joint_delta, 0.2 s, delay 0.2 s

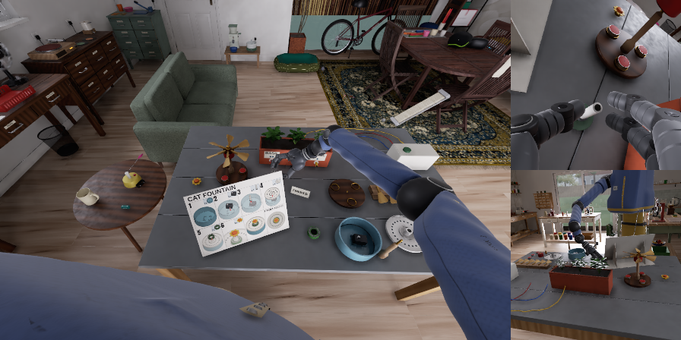R joints 66 -2 -86 47 -59 21 79, 804 319 887, -27 65 -71, 62 68 38, 27, tips 0 -25 176, 15 24 178, -15 24 178. Torso joints 900. Base. Camera 126 39 1713, 56 34 -75, 52 -86 0

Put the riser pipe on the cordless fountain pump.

R495480479471520512498497t500502500i500497500m500499500 B500500500
